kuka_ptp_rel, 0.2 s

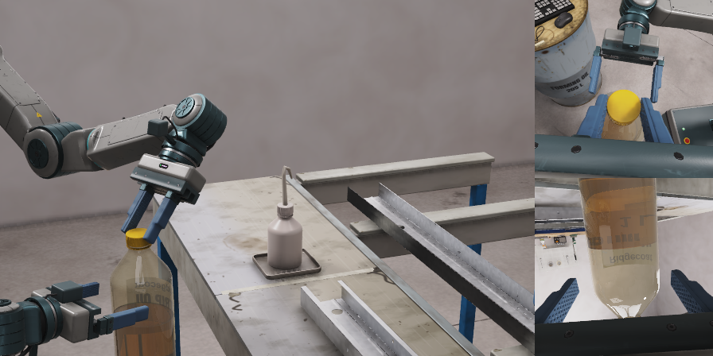R joints 32 5 68 82 -78 -78, 723 -92 1111, 26 95 -17, -96 27 0, 110. L joints 58 -12 53 41 -108 103, 737 -35 1211, -14 -69 -71, -98 20 0, 38. Torso joints 943. Camera 1484 -1106 1771, -41 84 -34, 90 44 0

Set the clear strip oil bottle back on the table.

R: PTP_REL {A1 -0.78, A2 2.17, A3 0.93, A4 2.00, A5 -0.70, A6 0.10}
L: PTP_REL {A1 -1.49, A2 3.09, A3 3.25, A4 1.88, A5 -0.74, A6 1.54}
L: GRIP(0.0)
